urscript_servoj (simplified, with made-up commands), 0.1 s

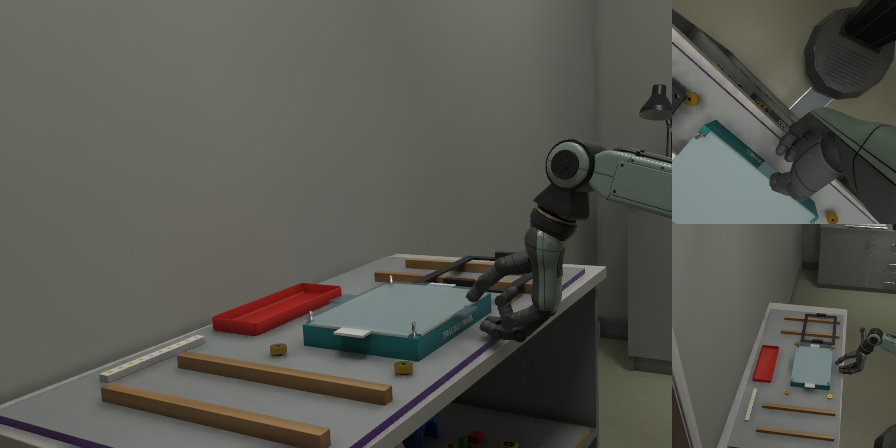R joints 36 -5 109 8 -80 159, 491 -263 59, 85 -22 -47, -46 12 -88, 29, tips 20 32 149, 30 80 150, 9 80 150, -13 48 80. Torso joints 709. Base. Camera 453 878 370, 22 -96 -15, -97 -22 -6
servoj([0.6231, -0.0928, 1.8938, 0.1467, -1.3894, 2.7749])
rq_move(191)
set_thumb([0.020, 0.032, 0.149])
set_index([0.030, 0.080, 0.150])
set_middle([0.009, 0.080, 0.150])
set_ring([-0.013, 0.048, 0.080])
set_torso([0.709])
set_base([0.000, 0.000, 0.0000])

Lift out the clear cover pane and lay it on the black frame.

servoj([0.6274, -0.0968, 1.8886, 0.1523, -1.3798, 2.7683])
rq_move(190)
set_thumb([0.019, 0.031, 0.149])
set_index([0.030, 0.079, 0.150])
set_base([0.000, 0.000, 0.0001])
